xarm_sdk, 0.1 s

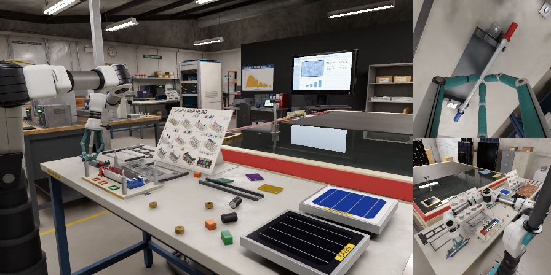R 347 271 27, -19 -3 -98, -97 -16 20, 11, tips 0 -13 199, 8 6 198, -10 7 198. Base. Camera -7 -1174 374, 59 79 -18, 80 -60 -2
arm.set_servo_cartesian([346.9, 271.4, 27.2, 168.6, -0.1, -80.6])
arm.set_gripper_position(51)
arm.move_thumb(0.0, -12.9, 199.4)
arm.move_index(7.9, 6.5, 198.4)
arm.move_middle(-9.9, 6.5, 198.3)
base.move(0.0, 0.0, 0.0)

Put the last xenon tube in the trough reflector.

arm.set_servo_cartesian([347.1, 271.8, 36.8, 168.6, -0.1, -80.6])
arm.set_gripper_position(0)
arm.move_thumb(0.0, -9.7, 198.2)
arm.move_index(6.5, 4.3, 197.5)
arm.move_middle(-8.1, 4.2, 197.6)
